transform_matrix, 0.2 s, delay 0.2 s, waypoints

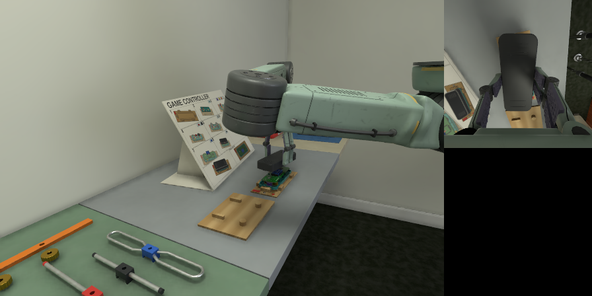R 594 -133 81, 1 0 -100, -98 19 -1, 57. Base. Camera 326 607 342, 52 -81 -28, -85 -53 -4
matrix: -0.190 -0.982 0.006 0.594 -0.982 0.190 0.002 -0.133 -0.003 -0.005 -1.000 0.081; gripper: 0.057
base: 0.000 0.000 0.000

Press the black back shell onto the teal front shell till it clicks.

matrix: -0.009 -1.000 0.001 0.591 -1.000 0.009 0.004 -0.116 -0.004 -0.001 -1.000 0.073; gripper: 0.048
